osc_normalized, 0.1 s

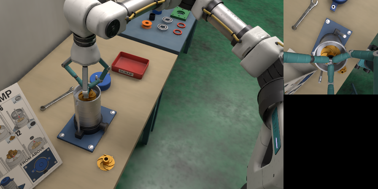R 602 -110 951, 0 0 -100, -99 13 0, 9, tips 0 -10 167, 9 5 167, -10 6 167. Base. Camera 328 430 1573, 12 -69 -71, -95 -29 12

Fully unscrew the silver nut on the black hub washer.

[0.001, 0.000, -0.002, 0.002, -0.006, 0.017, 0.92, 0.000, -0.013, 0.004, 0.012, 0.009, 0.006, -0.011, 0.012, 0.007, 0.000, 0.000, 0.000]
